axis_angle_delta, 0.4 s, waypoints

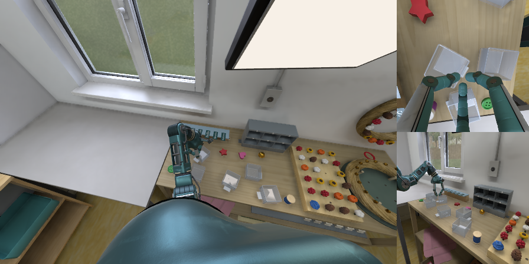R 475 -145 75, -17 -8 -98, -44 90 0, 14, tips 0 -15 152, 13 7 152, -13 8 153. Base. Camera 101 -25 765, 59 -21 -78, -33 -94 0

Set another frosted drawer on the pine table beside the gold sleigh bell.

position: -0.3 -0.2 -2.6; rotation: -0.02 -0.95 0.31 0.1; thumb: 0.0 -0.1 0.0; index: 0.0 0.0 0.0; middle: 0.0 0.0 0.0
base: 0.0 0.0 0.0
